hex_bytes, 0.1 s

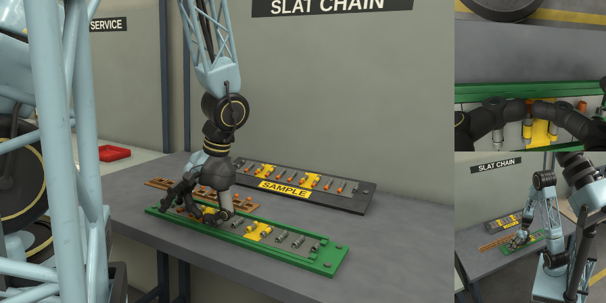R -53 372 750, -18 98 10, -82 -21 53, 3, tips 0 -15 158, 30 96 176, 0 11 160, -30 94 176. Camera 394, 1 26 96, 100 -2 0

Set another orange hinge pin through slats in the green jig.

800800800800800800F80800800800800800800800800800800800800
